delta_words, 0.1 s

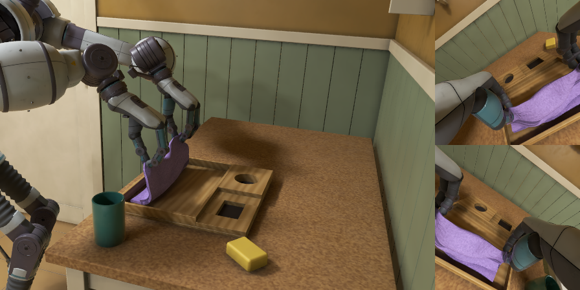R -154 384 964, 1 100 0, 96 -1 -29, 0, tips 22 54 151, 30 75 154, 6 73 152. L -88 388 1167, -1 100 0, -96 -1 29, 2, tips 22 -43 153, 29 -68 154, 6 -64 156. Base. Camera 1362, 2 33 94, 100 -6 0

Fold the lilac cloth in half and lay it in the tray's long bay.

R right 28 down 23 near 8 tipaway 0t501507497i500492497m500500500 L right 27 down 23 near 8 tipaway 0 close 2t501485495i500508497m501509496 B500500500
